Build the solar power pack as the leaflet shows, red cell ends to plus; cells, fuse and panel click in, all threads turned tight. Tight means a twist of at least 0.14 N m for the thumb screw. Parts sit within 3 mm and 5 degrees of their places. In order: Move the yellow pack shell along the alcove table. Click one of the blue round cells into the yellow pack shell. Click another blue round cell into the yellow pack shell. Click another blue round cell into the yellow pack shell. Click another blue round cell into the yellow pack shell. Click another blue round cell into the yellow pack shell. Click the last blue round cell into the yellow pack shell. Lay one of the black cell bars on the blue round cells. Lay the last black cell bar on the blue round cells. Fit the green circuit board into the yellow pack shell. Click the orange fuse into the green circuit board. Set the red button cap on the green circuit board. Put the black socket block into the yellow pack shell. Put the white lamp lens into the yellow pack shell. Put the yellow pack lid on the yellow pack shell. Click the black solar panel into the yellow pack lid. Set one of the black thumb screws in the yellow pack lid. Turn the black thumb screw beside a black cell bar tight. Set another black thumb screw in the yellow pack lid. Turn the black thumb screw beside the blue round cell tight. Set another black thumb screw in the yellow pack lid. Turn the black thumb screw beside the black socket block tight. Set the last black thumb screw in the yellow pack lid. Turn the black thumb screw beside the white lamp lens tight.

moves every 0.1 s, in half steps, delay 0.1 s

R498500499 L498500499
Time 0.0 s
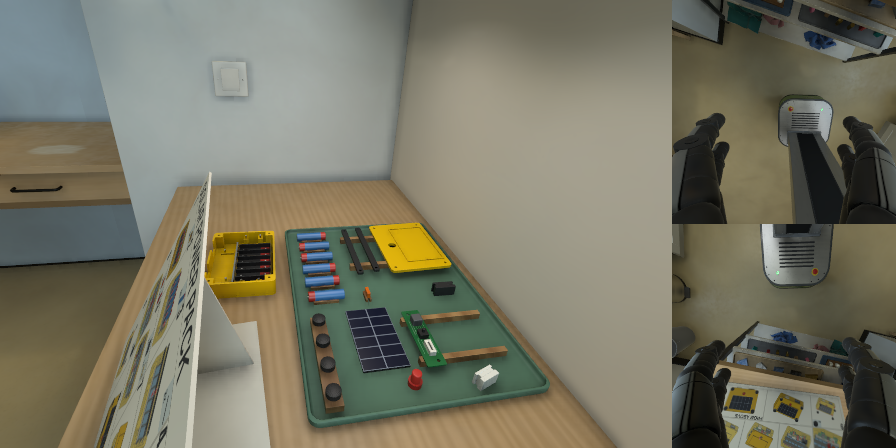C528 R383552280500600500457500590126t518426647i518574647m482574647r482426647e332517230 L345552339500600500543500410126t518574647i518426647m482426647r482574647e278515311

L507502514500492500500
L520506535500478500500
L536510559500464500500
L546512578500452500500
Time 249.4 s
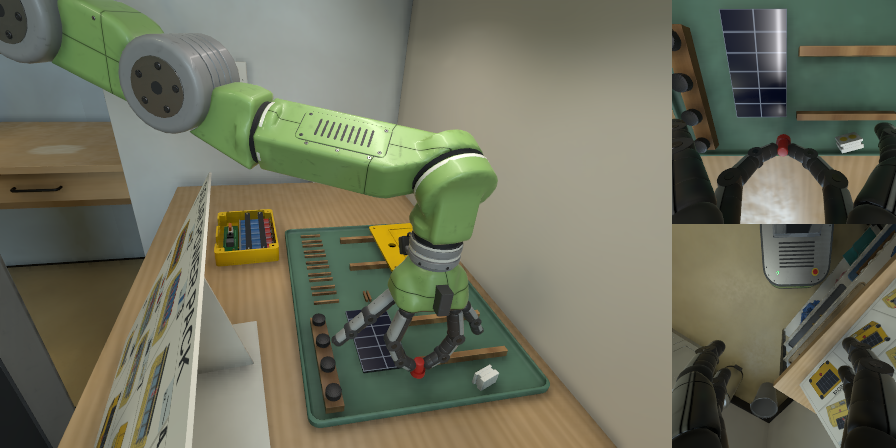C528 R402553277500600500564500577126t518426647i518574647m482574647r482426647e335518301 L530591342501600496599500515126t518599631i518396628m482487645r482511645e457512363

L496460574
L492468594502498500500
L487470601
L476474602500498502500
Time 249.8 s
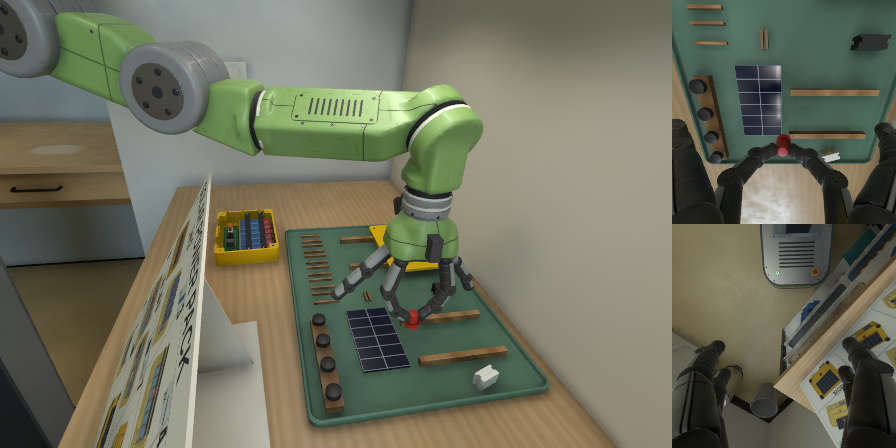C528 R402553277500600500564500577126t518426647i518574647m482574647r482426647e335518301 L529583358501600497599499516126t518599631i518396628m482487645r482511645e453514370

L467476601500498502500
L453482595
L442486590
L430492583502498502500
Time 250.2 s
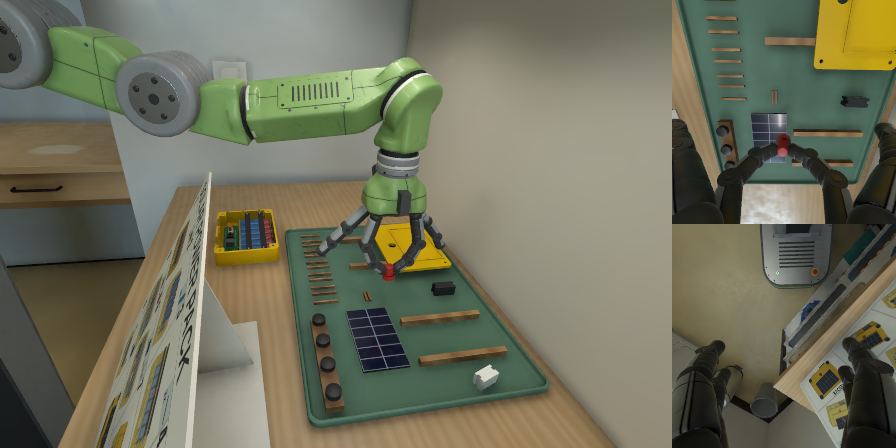C528 R402553277500600500564500577126t518426647i518574647m482574647r482426647e335518301 L522578378501600496599499517126t518599631i518396628m482487645r482511645e445518379

L423496578
L416502569
L410504564502498502500
L405508558
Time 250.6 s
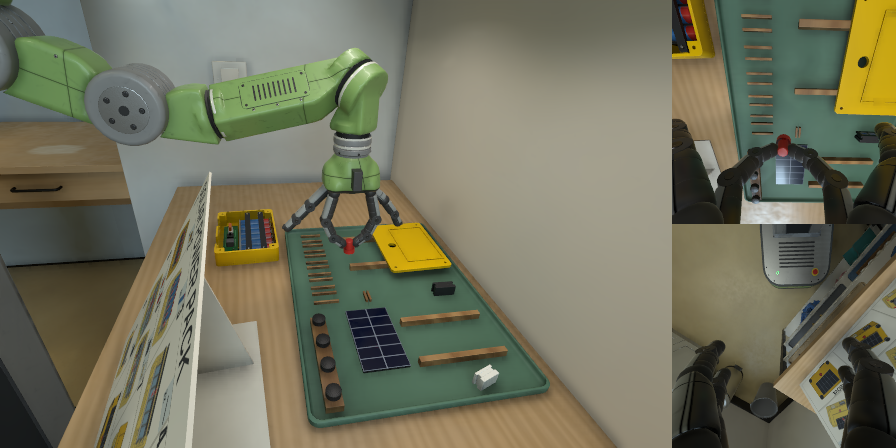C528 R402553277500600500564500577126t518426647i518574647m482574647r482426647e335518301 L506578394501600496598499518126t518599631i518396628m482487645r482511645e431523385

L404512552500498502500
L402516547
L402516547
L402516547502498502500
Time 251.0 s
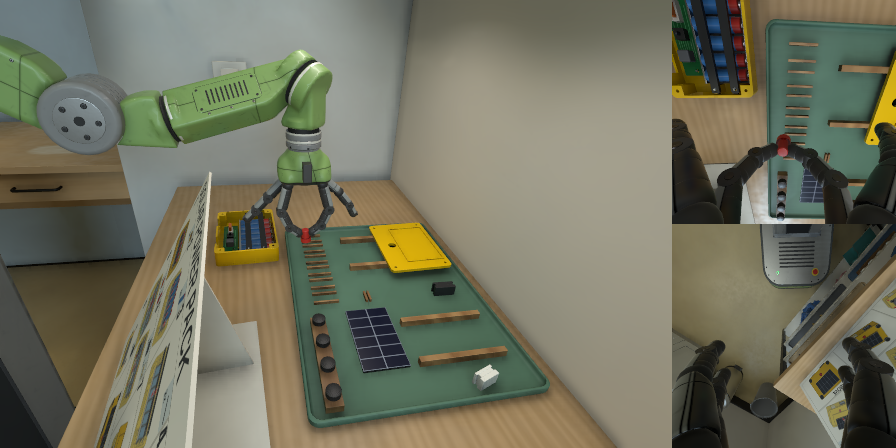C528 R402553277500600500564500577126t518426647i518574647m482574647r482426647e335518301 L486580405502600496598499519126t518599631i518396628m482487645r482511645e414527386

L400518547
L400520547
L404520550500498502500
L407520554
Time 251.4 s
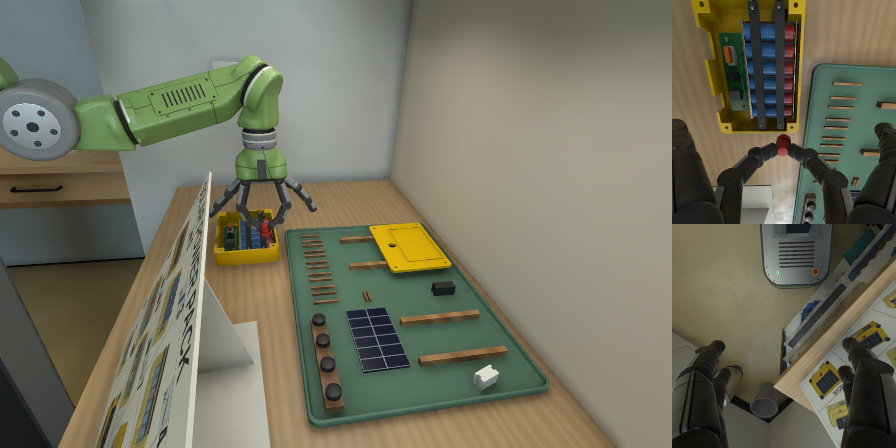C528 R402553277500600500564500577126t518426647i518574647m482574647r482426647e335518301 L466584415502600497598499520126t518599631i518396628m482487645r482511645e398529383

L411518556
L426516552
L445512542502498502500
L465508528
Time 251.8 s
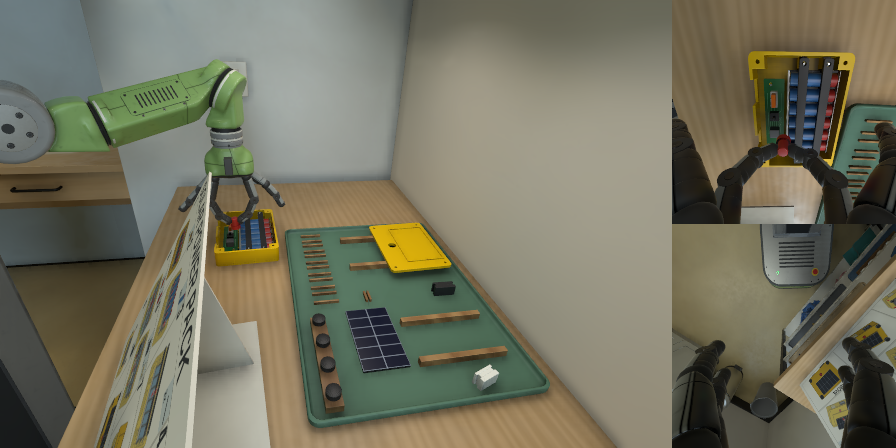C528 R402553277500600500564500577126t518426647i518574647m482574647r482426647e335518301 L450587425502600496598499521126t518599631i518396628m482487645r482511645e390529379

L480504518
L489502507
L496500502
L498500500
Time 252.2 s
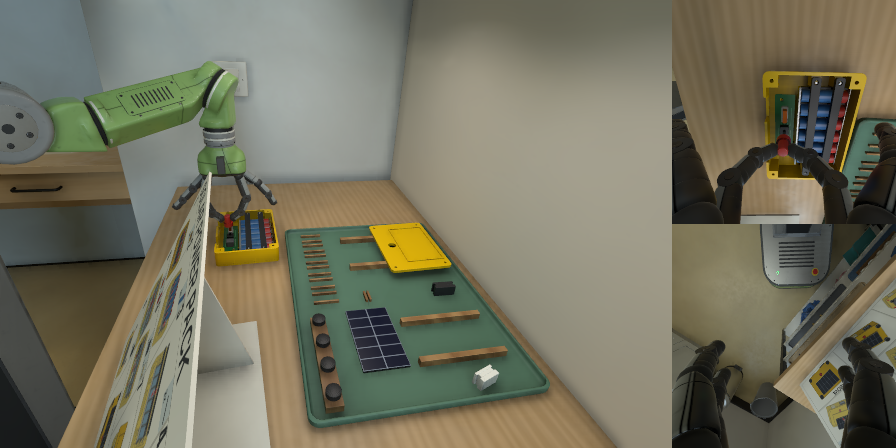C528 R402553277500600500564500577126t518426647i518574647m482574647r482426647e335518301 L445588429501600497598500522126t518599631i518396628m482487645r482511645e389529378

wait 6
L500500500
hold
hold
hold
L500506500498500500500
L500514500496500500500
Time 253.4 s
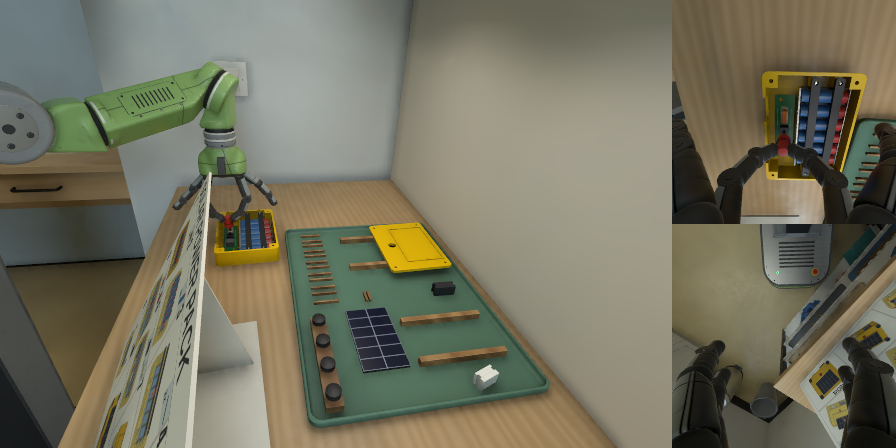C528 R402553277500600500564500577126t518426647i518574647m482574647r482426647e335518301 L446588429501600497598500522126t518599631i518396628m482487645r482511645e389530378

L500516502496500500500
L500514502496500500500
L500510500
L500508500
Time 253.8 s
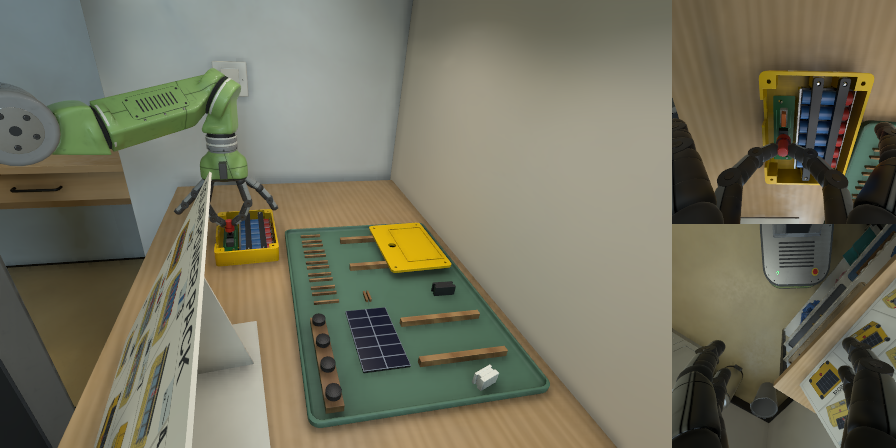C528 R402553277500600500564500577126t518426647i518574647m482574647r482426647e335518301 L446591429501600494598501522126t518599631i518396628m482487645r482511645e390530379

L498506500
L498504500
L498504500
L498506500498500500500
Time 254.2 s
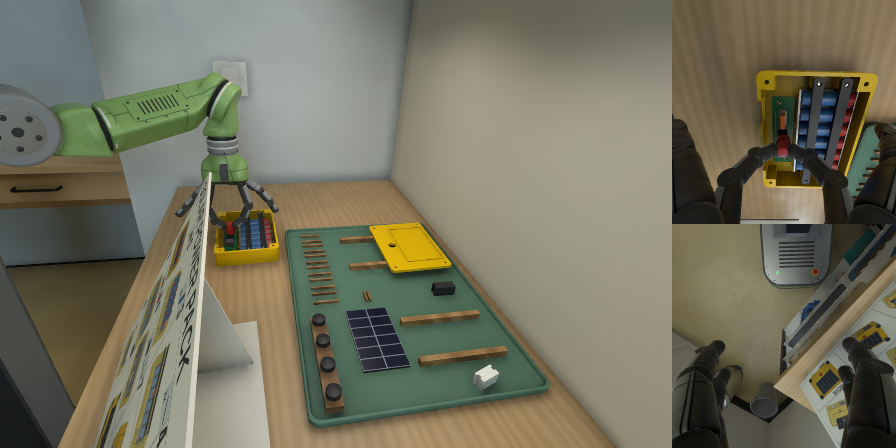C528 R402553277500600500564500577126t518426647i518574647m482574647r482426647e335518301 L446592429501600494598501522126t518599631i518396628m482487645r482511645e391531380

L498508500
L496510500500500500500
L496512500
L496512500
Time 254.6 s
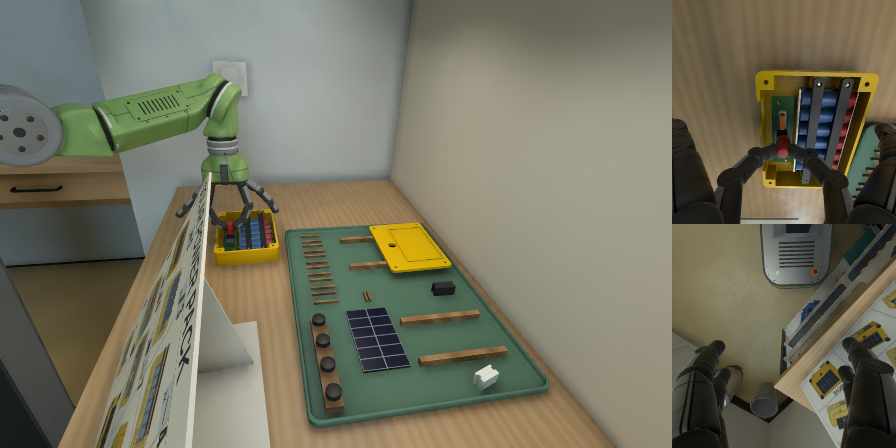C528 R402553277500600500564500577126t518426647i518574647m482574647r482426647e335518301 L446593429501600493598500522126t518599631i518396628m482487645r482511644e391531380

L498512500
hold
hold
hold
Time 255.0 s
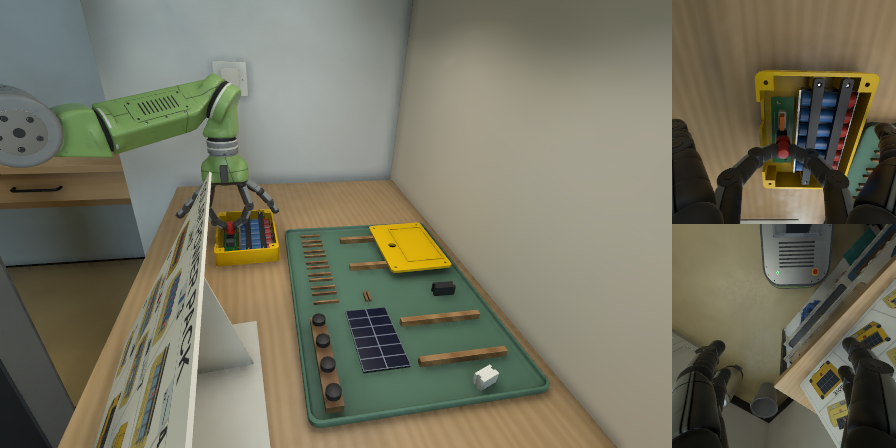C528 R402553277500600500564500577126t518426647i518574647m482574647r482426647e335519301 L446593429502600493598500522126t518599631i518396628m482488644r482511644e391531380

L496500500
L496490500
L498484500
L500480500
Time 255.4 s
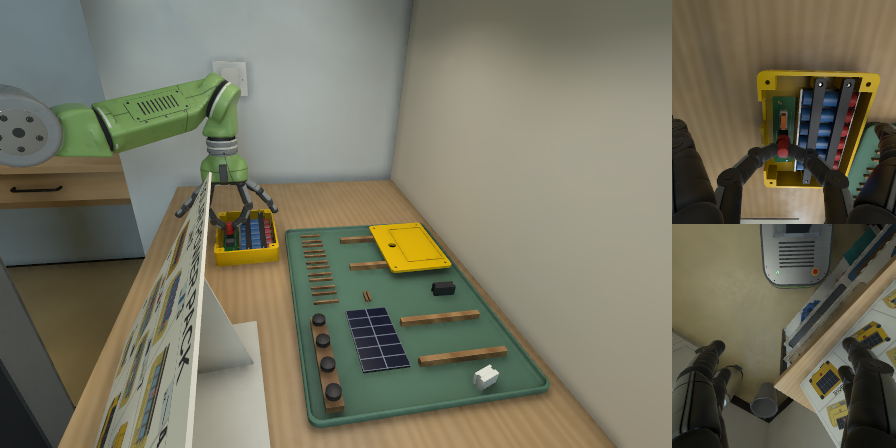C528 R402553277500600500564500577126t518426647i518574647m482574647r482426647e335519301 L446592429501600493598501522126t518599631i518396628m482487645r482511644e391531380

L498484500
L498488500
hold
hold
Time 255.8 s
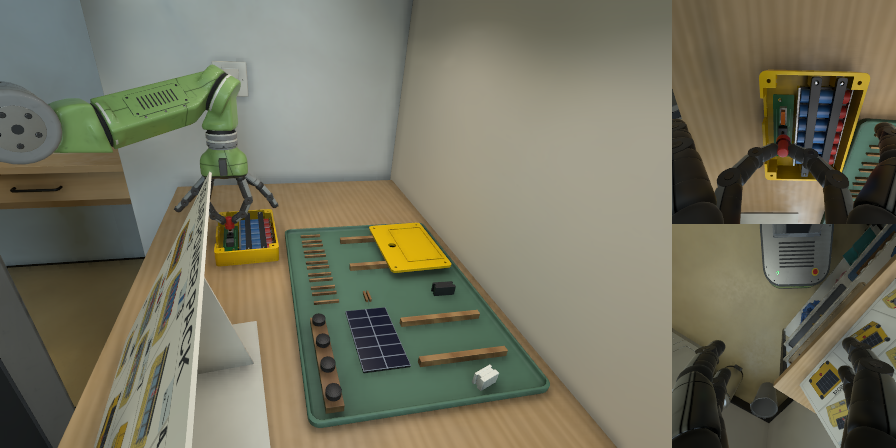C528 R402553277500600500564500577126t518426647i518574647m482574647r482426647e335518301 L446589429501600493598500522126t518599631i518396628m482487645r482511644e391530380

hold
hold
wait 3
L496506502496500500500
L496512504494500499500
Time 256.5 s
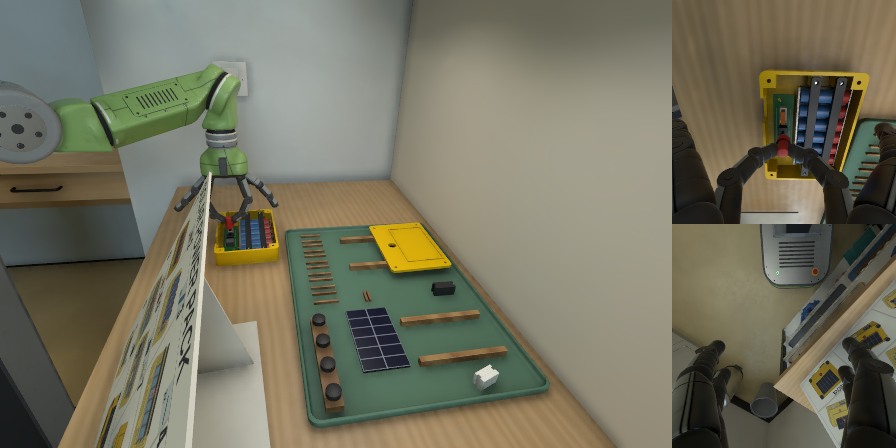C528 R402553277500600500564500577126t518426647i518574647m482574647r482426647e335518301 L446589429501600493598501522126t518599631i518396628m482487645r482511644e391530380

L498514502
L500512500498500498500
L498508500
L498504500
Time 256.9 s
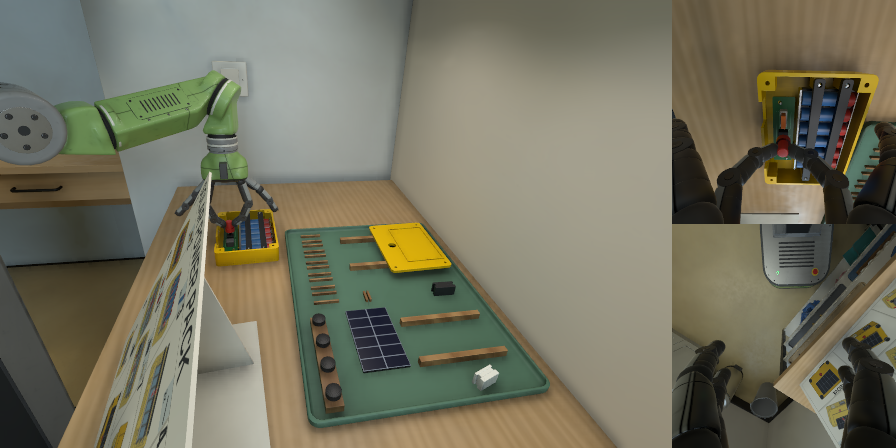C528 R402553277500600500564500577126t518426647i518574647m482574647r482426647e335518301 L446592430502599490598500521126t518599631i518396628m482487645r482511644e391531380

L498502500
L498502500
L498502500
L498502500
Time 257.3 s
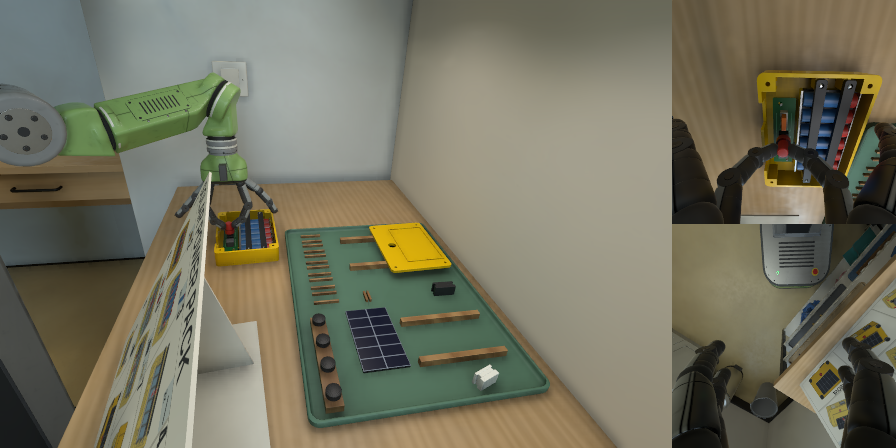C528 R402553277500600500564500577126t518426647i518574647m482574647r482426647e335518301 L446593430502599490598500522126t518599631i518396628m482487645r482511644e391531380

hold
hold
hold
L500502500
L500504500
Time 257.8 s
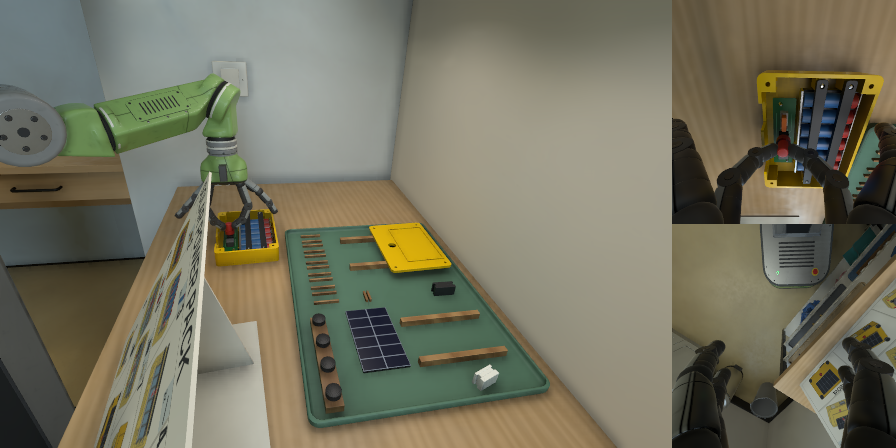C528 R402553277500600500564500577126t518426647i518574647m482574647r482426647e335518301 L446593430502599490598500522126t518599631i518396628m482487645r482511644e391531380

L498506500
hold
L498502500
hold
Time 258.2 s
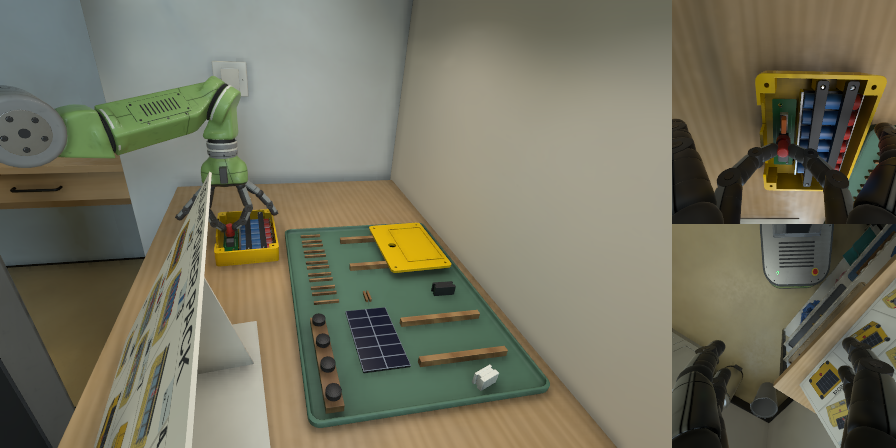C528 R402553277500600500564500577126t518426647i518574647m482574647r482426647e335518301 L446594430502599490598500522126t518599631i518396628m482487645r482511644e391531380

hold
Lt500484512m500497499r500502499
Lt500495504m500489499r500509498
Lt500503498m500491498r500509498
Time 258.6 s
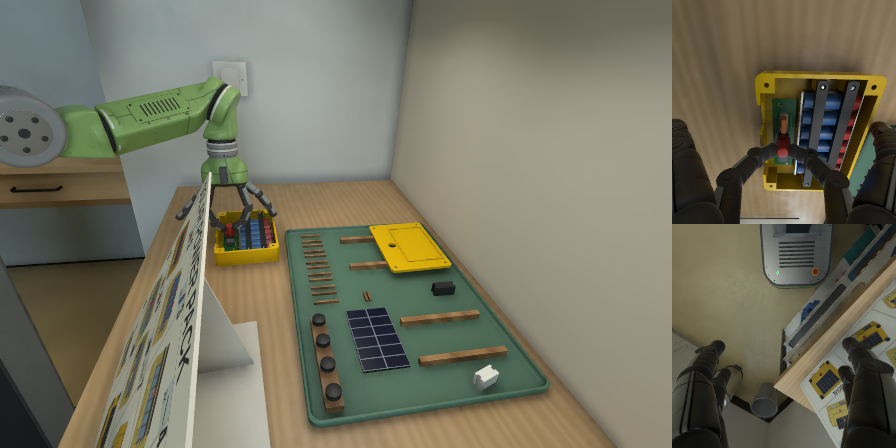C528 R402553277500600500564500577126t518426647i518574647m482574647r482426647e335518301 L446594430502599490598500522126t518596633i518396628m482487645r482512644e391531380

L498500500t500511492m500488499r500510498
Lm500494502r500507502
Lt500505497m500496504r500503503
Lm500502503
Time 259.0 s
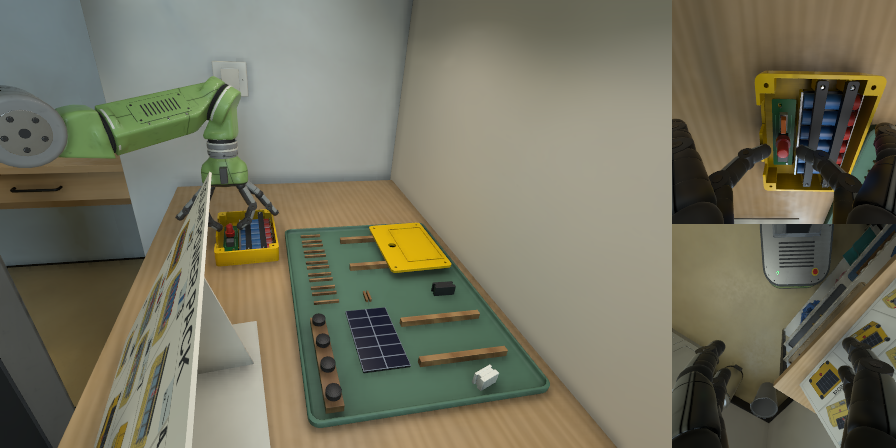C528 R402553277500600500564500577126t518426647i518574647m482574647r482426647e335518301 L446594430502599490598500522126t518600631i518396628m482478643r482523643e391531380

Lt500501499m500505503
Lt500499500m500505503r500499500
Lm500502503r500499500
Lt500498501m500498502
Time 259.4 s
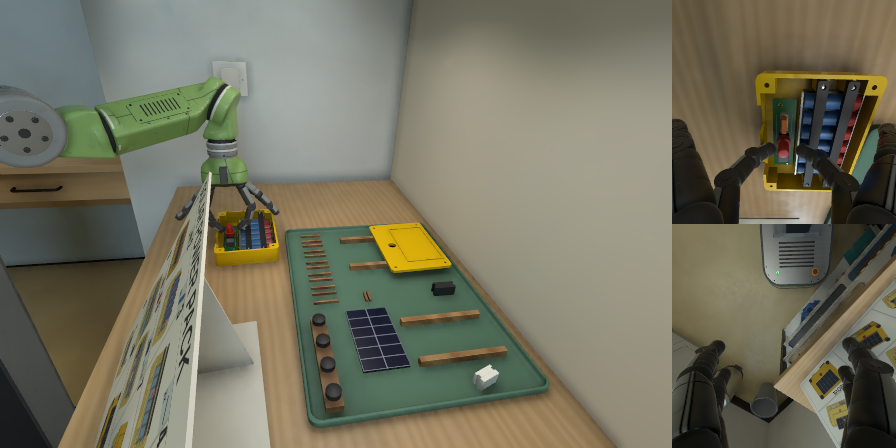C528 R402553277500600500564500577126t518426647i518574647m482574647r482426647e335518301 L446594430502599490598500522126t518601630i518396628m482483647r482523645e391531380

Lt500498501m500493500
L498496500m500491498
L498484500m500491498
L502470500500502500500m500491497
L527462497504512500500m500497499
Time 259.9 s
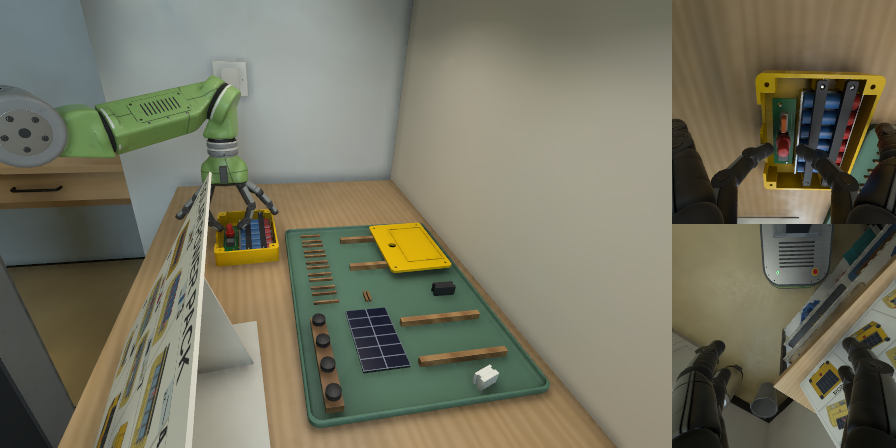C528 R402553277500600500564500577126t518426647i518574647m482574647r482426647e335518301 L446593430502599490598500522126t518599631i518396628m482478646r482522645e391531380

L553464494506524503500m500502501r500499501
L582472491508536503500m500504502
L602478489510544501500r500499501
L610482488512546499500
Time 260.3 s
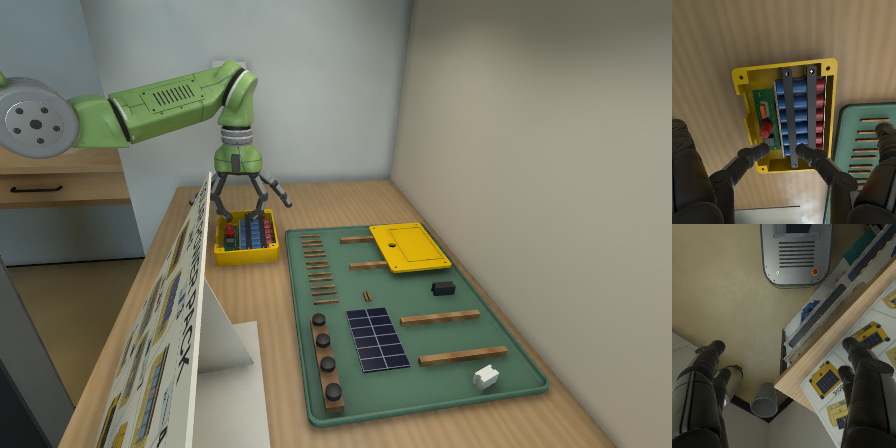C528 R402553277500600500564500577126t518426647i518574647m482574647r482426647e335518301 L456586429499600494600501506126t518599631i518396628m482476646r482522646e397529385

L610484488512548499500
L608482488512548497500
L608480488513548495500
L608482488513548493500
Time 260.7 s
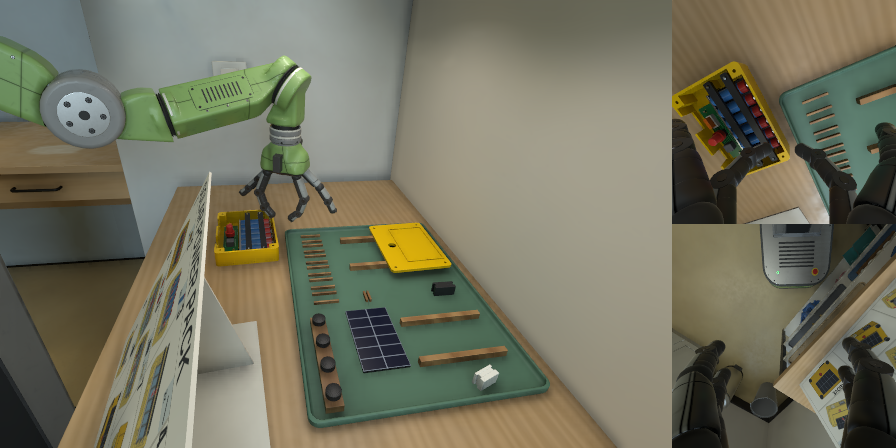C528 R402553277500600500564500577126t518426647i518574647m482574647r482426647e335519301 L479583427497600503596504471126t518599631i518396628m482478646r482521646e412526390

L606482488511548493500
L606482488511548493500
L608482490511548491500
L608482490509548489500
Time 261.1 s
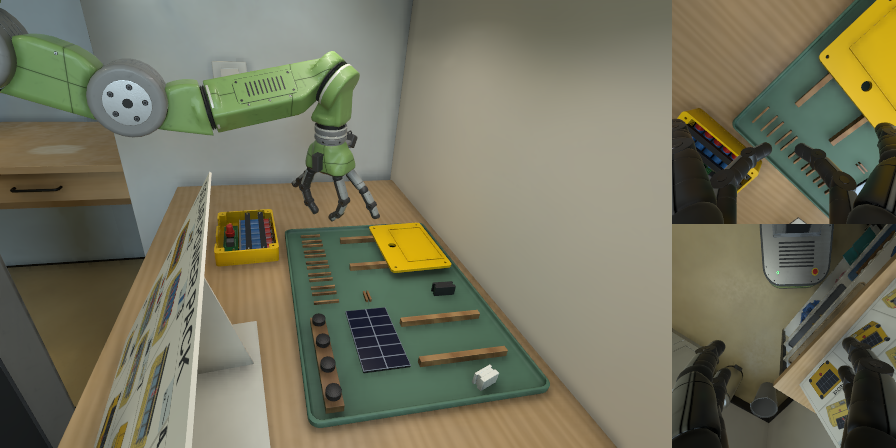C528 R402553277500600500564500577126t518426647i518574647m482574647r482426647e335519301 L503580424502599512580505440126t518599631i518396628m482478646r482521646e428522392

L606482490509548489500
L606480490510548487500
L606480490508546487500
L604482489506546487500
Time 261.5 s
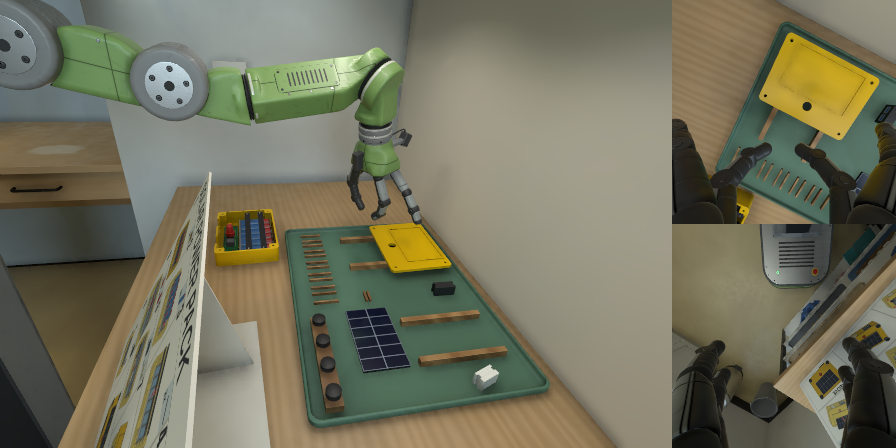C528 R402553277500600500564500577126t518426647i518574647m482574647r482426647e335519301 L523577422511598515559506419126t518599631i518396628m482478646r482521646e443515393

L602482491506546485500
L585484493504540486500
L565488495503530488500
L540492498501520492500
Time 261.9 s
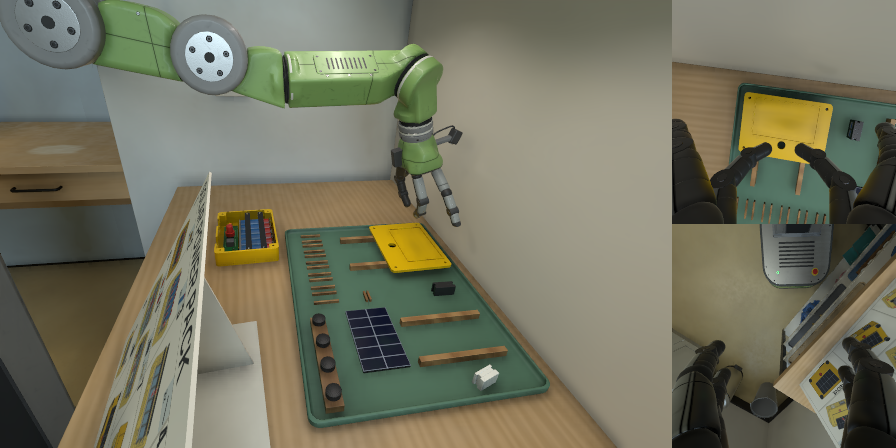C528 R402553277500600500564500577126t518426647i518574647m482574647r482426647e335519301 L546574420523596514529507405126t518599631i518396628m482478646r482521646e457506395

L522494500501512494500
L508494503
hold
hold
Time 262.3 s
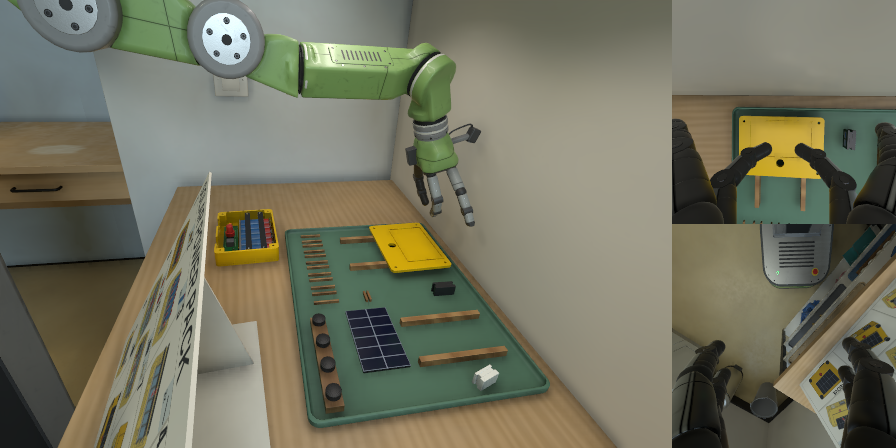C528 R402553277500600500564500577126t518426647i518574647m482574647r482426647e334519301 L554572419529595512517507402126t518599631i518396628m482478646r482521646e461502395

hold
hold
hold
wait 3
B504498500
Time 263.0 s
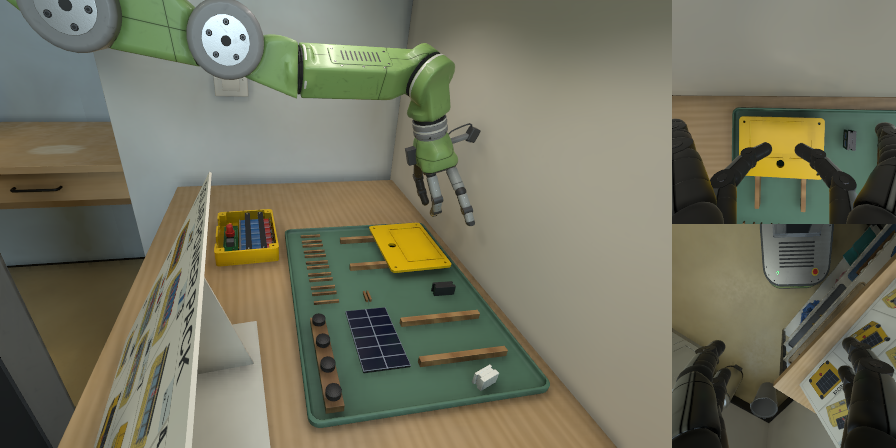C528 R402553277500600500564500577126t518426647i518574647m482574647r482426647e335518301 L555572419529595512517507402126t518599631i518396628m482478646r482521646e461502395

B512490500
B524479500
L497496490 B534470500
B541465500
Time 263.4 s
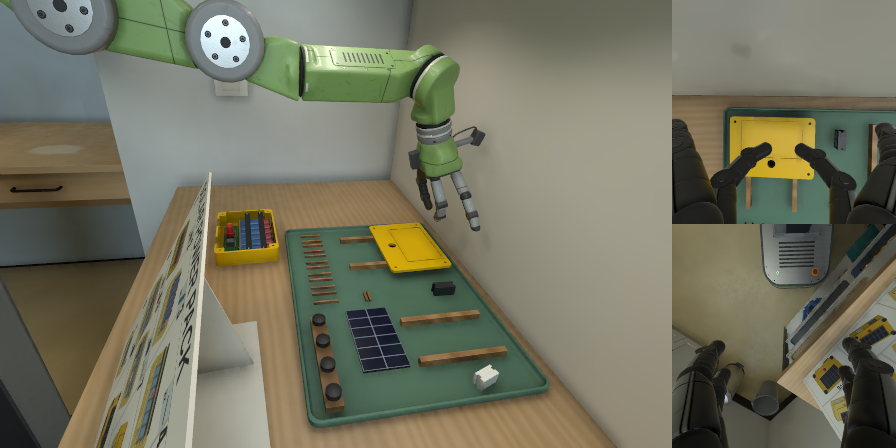C528 R404552270500600499564501577126t518426647i518574647m482574647r482426647e336519295 L556573413530595511517506402126t518599631i518396628m482478646r482521646e462502389

B541464500
B536469500
B526478501
B513489501
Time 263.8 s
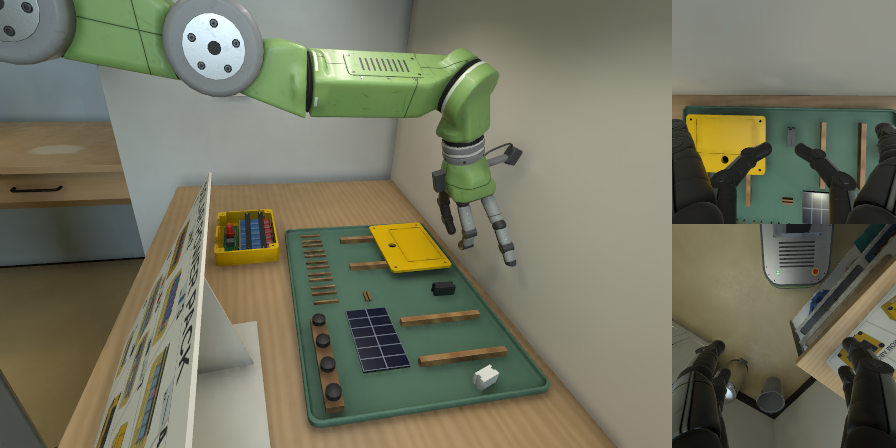C528 R408554245500600501564499577126t518426647i518574647m482574647r482426647e339519273 L560572387529595513517508402126t518599631i518396628m482478646r482521646e466502367

hold
hold
hold
hold
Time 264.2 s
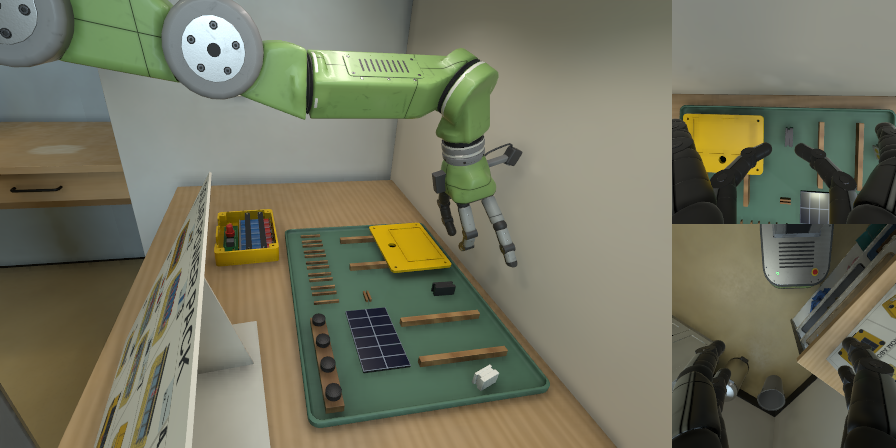C528 R408552246500600499563500577126t518426647i518574647m482574647r482426647e339518269 L559572389530595511517506402126t518599631i518396628m482478646r482521646e466502364

hold
hold
hold
hold
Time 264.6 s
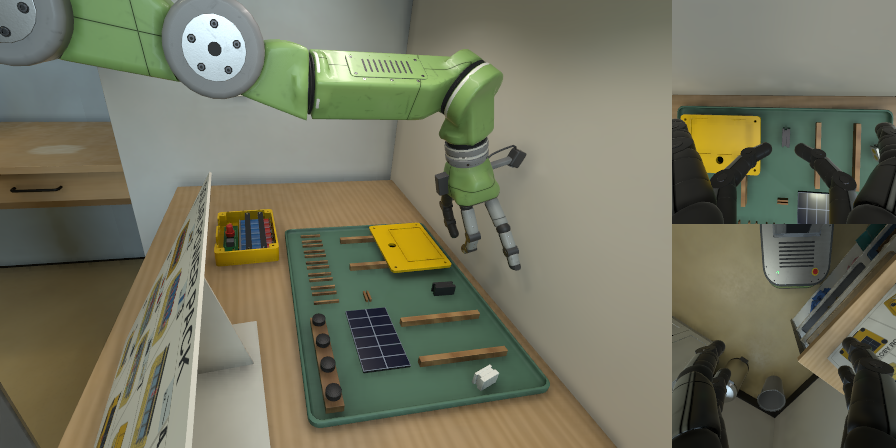C528 R408553244500600500564500577126t518426647i518574647m482574647r482426647e340519269 L560572387529595512517507402126t518599631i518396628m482478646r482521646e466502363

hold
hold
R498502498 L496500498
R498514496e502512498 L498510496e502512498
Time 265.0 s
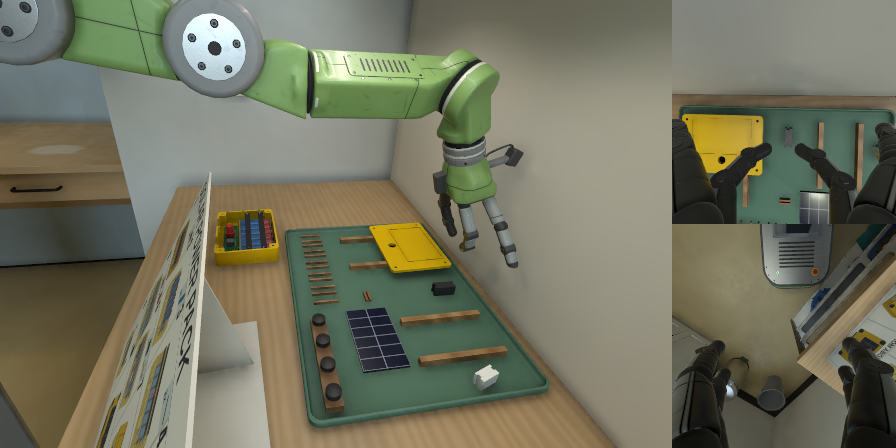C528 R408553245500600500563500577126t518426647i518574647m482574647r482426647e340518269 L560572388529595512517507402126t518599631i518396628m482478646r482521646e466502364

R496530498e502530500 L498526496e502528500
R496544500e500544500 L496540500e502540500
R498550500e502550500 L496548502e502542500
R498550502e502550500 L496548502e502544500
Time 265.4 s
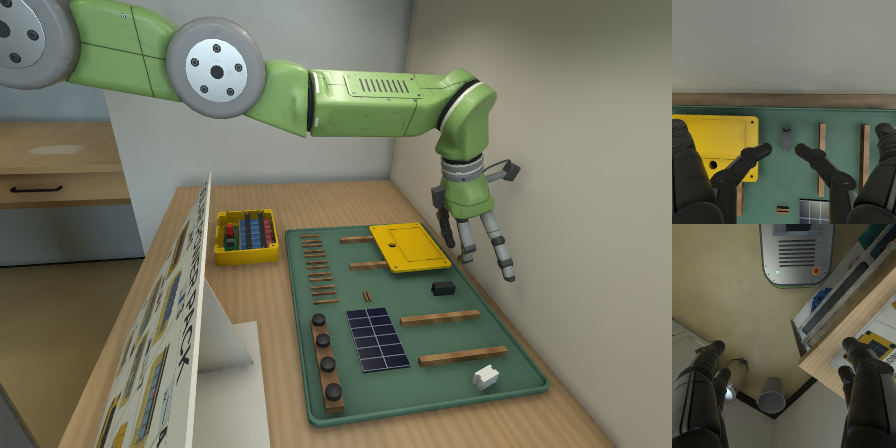C528 R408560245500600500564500577126t518426647i518574647m482574647r482426647e340524269 L560579388529595512517507402126t518599631i518396628m482478646r482521646e466507364

R496542502e502544500 L498540500e502544500
R496526500e502530500 L498524500e500538500
R496510498
L496498500
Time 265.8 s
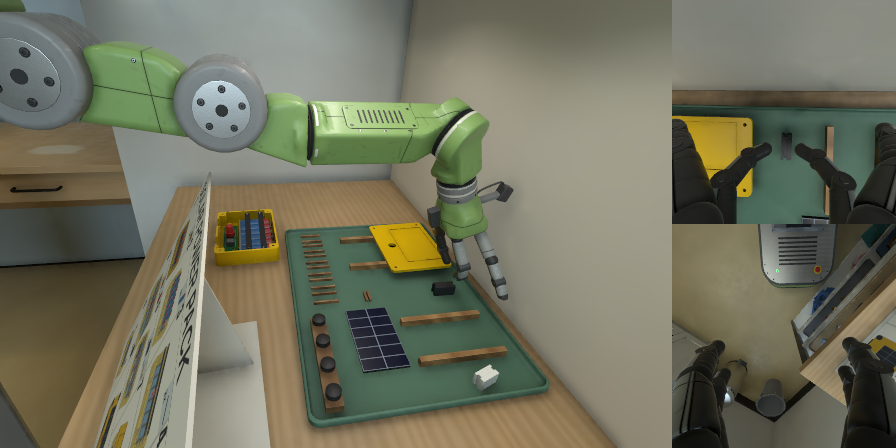C528 R408568245500600500564500577126t518426647i518574647m482574647r482426647e340533269 L560587388529595512517507402126t518599631i518396628m482478646r482521646e466517364

hold
hold
hold
L496510500496500500500
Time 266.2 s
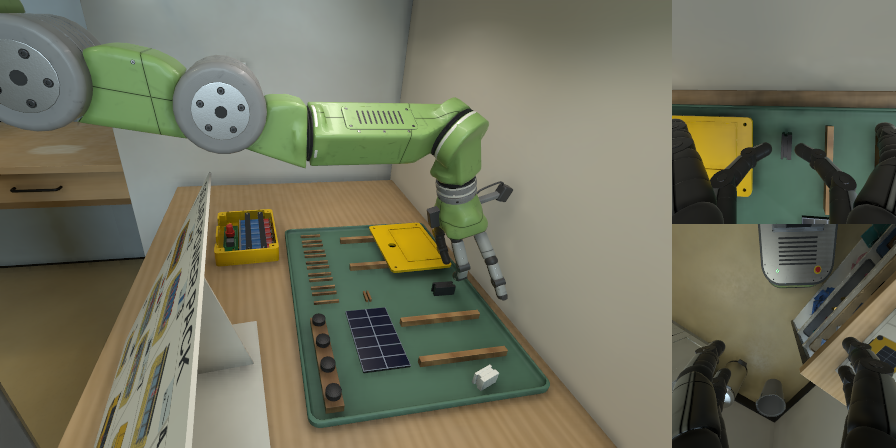C528 R408568245500600500564500577126t518426647i518574647m482574647r482426647e340533269 L560587388529595512517507402126t518599631i518396628m482478646r482521646e466517364

R498500500 L494524499492500499500
L494534499490500497500
L494536499492502497500
L494530499
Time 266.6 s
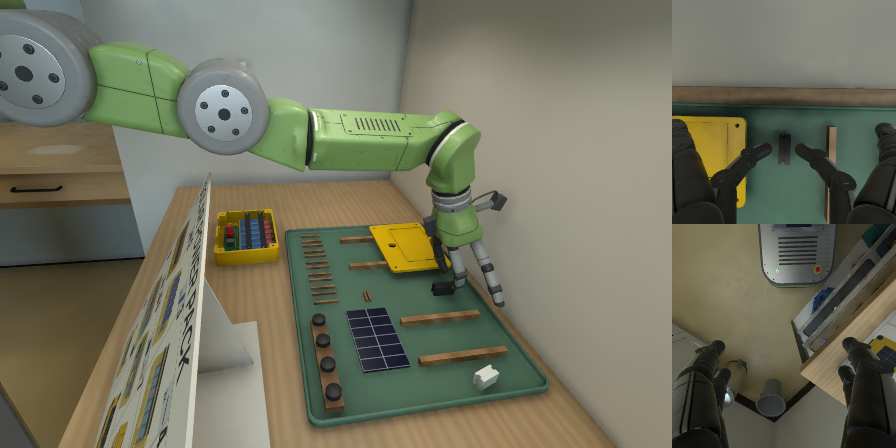C528 R408568245500600500564500577126t518426647i518574647m482574647r482426647e340533269 L559592388530595507517502402126t518599631i518396628m482478646r482521646e467518365

L496520500498500500500
hold
L496500500
hold
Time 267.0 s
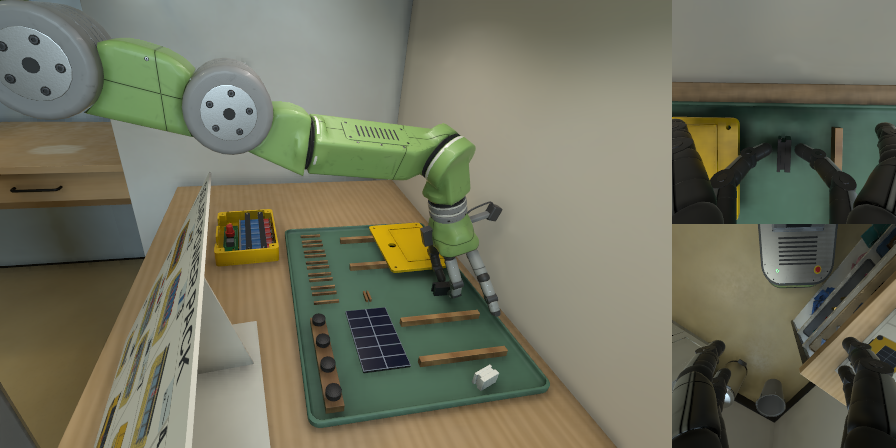C528 R408568245500600500564500577126t518426647i518574647m482574647r482426647e340534269 L559597387530595505517500401126t518599631i518396628m482478646r482521646e467518366

hold
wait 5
Lt500488509m500514498r500484497
Lt500497502m500517496r500483496
Lt500502498m500517495r500483495
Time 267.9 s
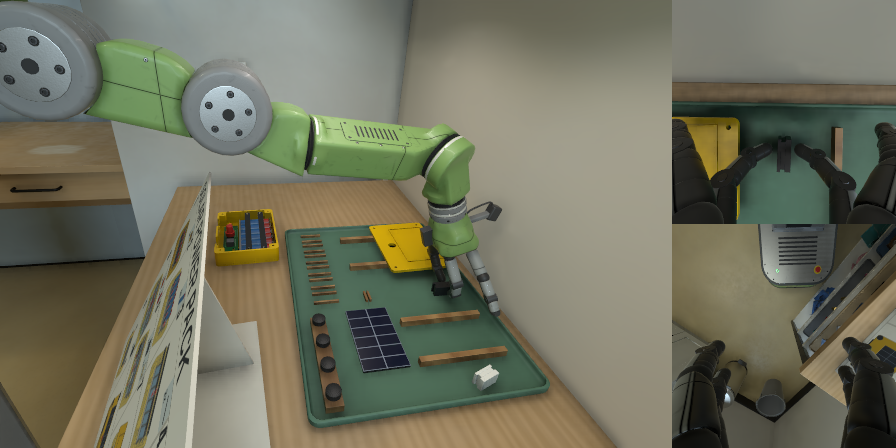C528 R408568245500600500564500577126t518426647i518574647m482574647r482426647e340534269 L559597387530595505517500401126t518599631i518396628m482479646r482521646e467518366

Lt500507494m500518493r500483493
Lt500504497m500519492r500482492
Lt500501499m500518492
Lr500482492
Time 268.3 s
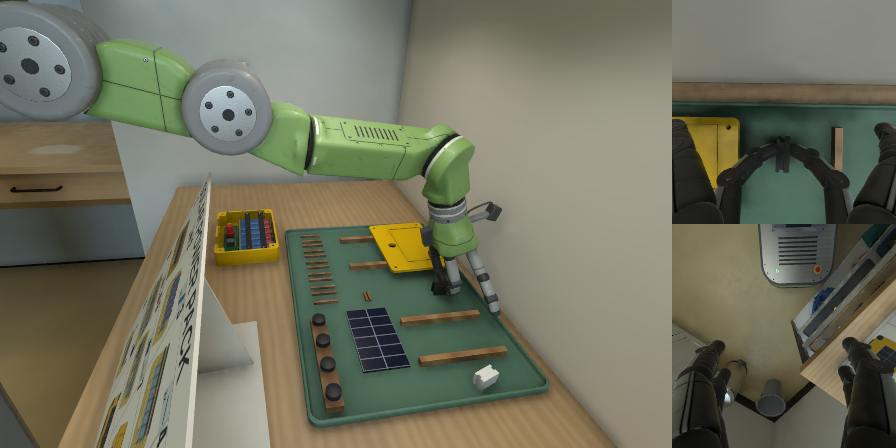C528 R408568245500600500564500577126t518426647i518574647m482574647r482426647e340534269 L559597387530595505517500401126t518599631i518396628m482486646r482513645e467518366

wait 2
L496482500
L496466500
L493456505500498500500
L492454517500494500500
